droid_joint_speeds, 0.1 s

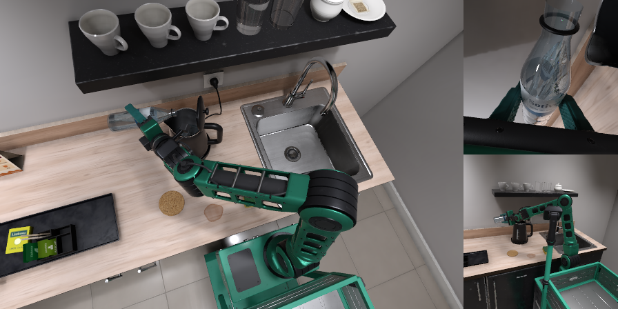R joints -6 13 46 112 30 -13 95, 858 360 241, 87 38 -32, -28 -15 -95, 60. Camera 376 246 970, 32 -20 -92, -31 -95 10

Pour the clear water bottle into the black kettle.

[0.07, -0.02, 0.00, 0.13, -0.13, -0.37, 0.26, 0.58]
